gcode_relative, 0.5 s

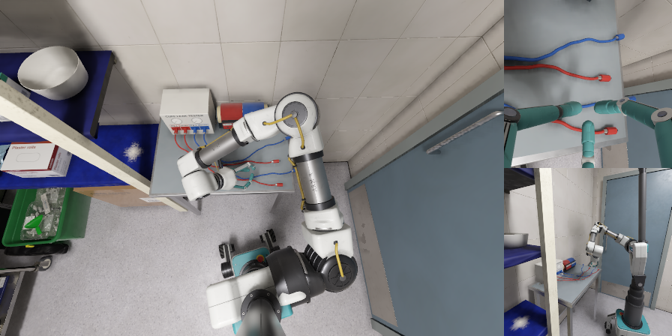R 445 -99 103, 26 -64 -72, -67 -66 35, 17, tips 0 -15 200, 13 7 200, -12 7 200. Base. Camera 148 -19 944, 34 -10 -93, -28 -96 0

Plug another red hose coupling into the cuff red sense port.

G91 G1 X-27.7 Y-34.4 Z-24.0 A-7.9 B-2.6 C-17.2 S17.3
